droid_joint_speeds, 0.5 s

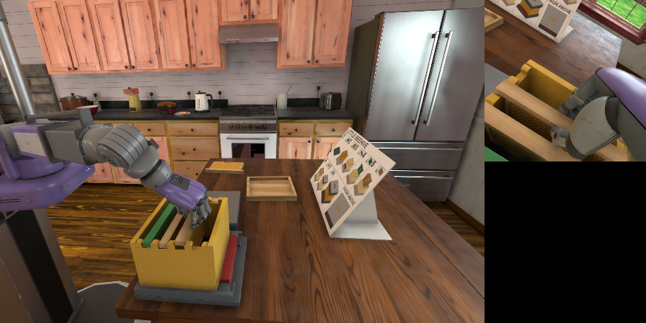R joints 42 97 171 29 -77 -31, 638 -378 161, -4 26 -97, 99 -12 -7, 14, tips 15 32 122, 21 61 122, 4 61 123, -13 60 120, -28 59 108. Torso joints 696. Base. Camera 716 -886 494, 8 93 -37, 99 -10 -3

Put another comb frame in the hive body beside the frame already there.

[0.00, -0.02, -0.002, 0.00, 0.02, -0.01, 1.00, -0.001, -0.018, 0.008, 0.001, 0.007, 0.001, 0.001, 0.004, 0.002, -0.001, 0.003, 0.002, 0.000, 0.000, 0.000, 0.000, 0.000, 0.000, 0.000]
